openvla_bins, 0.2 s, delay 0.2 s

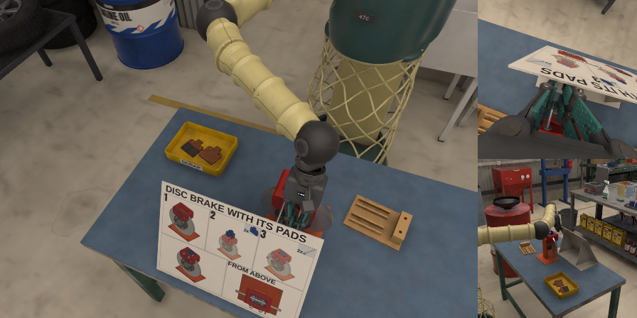R 133 155 791, -8 81 58, -91 -30 28, 12. Base. Camera 976, -6 -59 -80

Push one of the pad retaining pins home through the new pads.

131 121 133 128 128 128 0 128 128 128
